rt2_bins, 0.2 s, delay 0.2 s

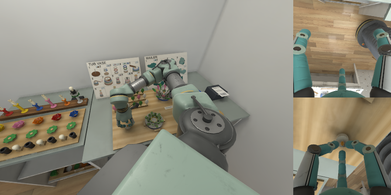R 374 -233 63, 0 -1 -100, -75 67 0, 18, tips 0 -17 147, 15 9 147, -15 9 147. L 554 334 340, 0 0 -100, 0 -100 0, 142, tips 0 82 147, 71 -41 147, -71 -41 147. Base. Head -51 45. Camera 78 -63 611, 45 -55 -70, -77 -63 0

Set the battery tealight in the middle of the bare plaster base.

0 128 128 127 128 128 128 251 128 132 128 125 127 128 131 127 128 128 128 128 128 128 128 0 128 128 128 128 128 128 128 128 128 128 128 128 128 128
